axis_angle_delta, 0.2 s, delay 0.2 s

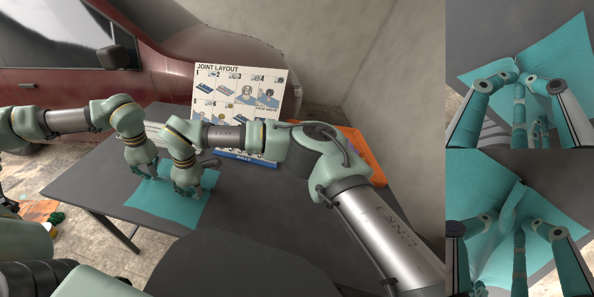R 360 216 15, 0 0 -100, -100 -5 0, 27, tips 0 -41 147, 10 6 147, -10 6 147. L 369 370 38, -1 0 -100, 100 4 -1, 4, tips 0 8 147, 9 -6 148, -9 -6 147. Base. Head 18 42. Camera 104 29 484, 71 23 -67, 31 -95 0

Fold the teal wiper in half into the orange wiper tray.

right position: 0.1 0.0 -0.1; rotation: -0.74 -0.27 -0.61 0.1; gripper: 1.5; thumb: 0.0 1.9 0.0; index: 0.0 0.0 0.0; middle: 0.0 0.0 0.0
left position: 0.0 0.0 0.0; gripper: 0.0; thumb: 0.0 -0.4 -0.2; index: -0.1 0.2 -0.1; middle: 0.1 0.1 0.0
base: 0.0 0.0 0.0
